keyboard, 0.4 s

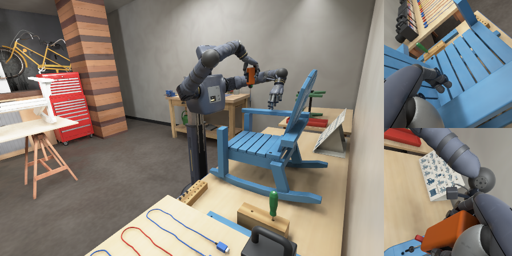R 388 77 1304, 0 100 -1, 99 0 13, 37, tips 18 20 124, 20 71 126, 4 73 126, -12 65 122, -28 67 109. L 508 267 1207, 0 100 0, 61 0 79, 74, tips 15 -2 125, 24 -91 126, 7 -91 126, -10 -40 65, -21 -39 60. Base. Camera 664, -2 30 95, 100 7 0

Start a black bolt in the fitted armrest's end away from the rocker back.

R> a7 f10 w2 x15 L> x1
